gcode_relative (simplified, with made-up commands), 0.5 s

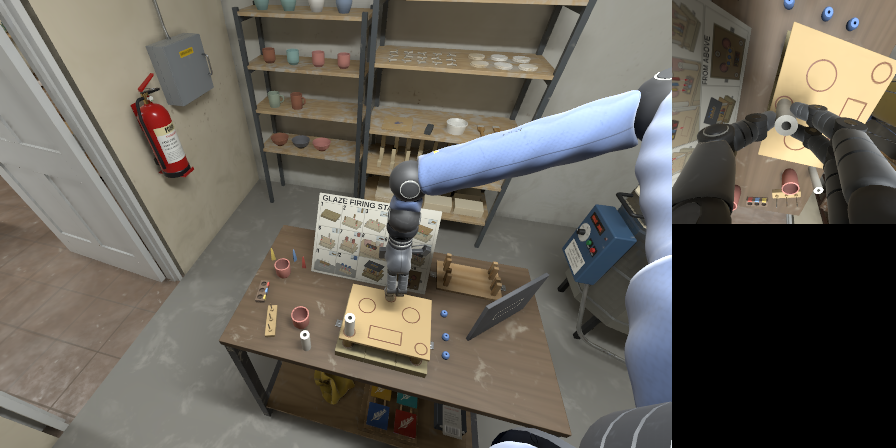R 604 -320 170, -2 -1 -100, -96 27 2, 14, tips 0 -20 176, 15 17 178, -15 16 178. Base. Camera 137 -29 909, 71 -18 -68, -25 -97 0

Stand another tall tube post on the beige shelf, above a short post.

G91 G1 X-0.7 Y-0.6 Z-0.8 A0.0 B0.0 C0.0 S23.6
M100 (thumb) 0.0 -22.0 6.4
M100 (index) 0.0 17.8 4.7
M100 (middle) 0.0 18.9 5.2
